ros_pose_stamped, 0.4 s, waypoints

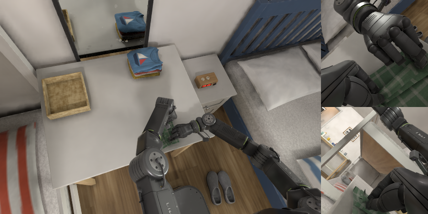R 485 15 829, -2 72 -70, 0 70 72, 0, tips 11 31 106, 15 42 105, 6 42 105, -9 36 47, -18 35 43. L 578 11 826, -2 34 -94, 0 94 34, 0, tips 13 -29 105, 15 -41 105, 6 -39 104, -9 -36 47, -18 -36 43. Base. Camera 339 274 1748, 32 -27 -91, -35 -93 15
right_pose: {position: {x: 0.4852, y: 0.0149, z: 0.8289}, orientation: {x: 0.005, y: -0.921, z: -0.390, w: 0.010}}
right_gripper: {position: 0.0000}
right_thumb: {thumb_x: 0.0109, thumb_y: 0.0309, thumb_z: 0.1060}
right_index: {index_x: 0.0149, index_y: 0.0416, index_z: 0.1050}
right_middle: {middle_x: 0.0065, middle_y: 0.0419, middle_z: 0.1048}
right_ring: {ring_x: -0.0089, ring_y: 0.0360, ring_z: 0.0468}
right_little: {little_x: -0.0182, little_y: 0.0347, little_z: 0.0430}
left_pose: {position: {x: 0.5782, y: 0.0107, z: 0.8262}, orientation: {x: 0.004, y: -0.985, z: -0.172, w: 0.010}}
left_gripper: {position: 0.0000}
left_thumb: {thumb_x: 0.0133, thumb_y: -0.0289, thumb_z: 0.1049}
left_index: {index_x: 0.0146, index_y: -0.0412, index_z: 0.1049}
left_middle: {middle_x: 0.0061, middle_y: -0.0392, middle_z: 0.1039}
left_ring: {ring_x: -0.0085, ring_y: -0.0360, ring_z: 0.0469}
left_little: {little_x: -0.0183, little_y: -0.0355, little_z: 0.0428}
base: {forward: 0.0000, left: 0.0000, turn_left: 0.000}

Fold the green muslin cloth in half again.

right_pose: {position: {x: 0.4849, y: 0.0138, z: 0.8255}, orientation: {x: 0.005, y: -0.920, z: -0.391, w: 0.010}}
right_thumb: {thumb_x: 0.0147, thumb_y: 0.0591, thumb_z: 0.0941}
right_index: {index_x: 0.0167, index_y: 0.0294, index_z: 0.0996}
right_middle: {middle_x: 0.0039, middle_y: 0.0322, middle_z: 0.0993}
right_ring: {ring_x: -0.0090, ring_y: 0.0362, ring_z: 0.0464}
right_little: {little_x: -0.0179, little_y: 0.0347, little_z: 0.0430}
left_pose: {position: {x: 0.5782, y: 0.0109, z: 0.8223}, orientation: {x: 0.004, y: -0.985, z: -0.174, w: 0.008}}
left_thumb: {thumb_x: 0.0154, thumb_y: -0.0523, thumb_z: 0.0953}
left_index: {index_x: 0.0167, index_y: -0.0294, index_z: 0.1004}
left_middle: {middle_x: 0.0043, middle_y: -0.0327, middle_z: 0.1001}
left_ring: {ring_x: -0.0090, ring_y: -0.0354, ring_z: 0.0473}
left_little: {little_x: -0.0180, little_y: -0.0356, little_z: 0.0430}
base: {forward: 0.0001, left: 0.0002, turn_left: 0.000}
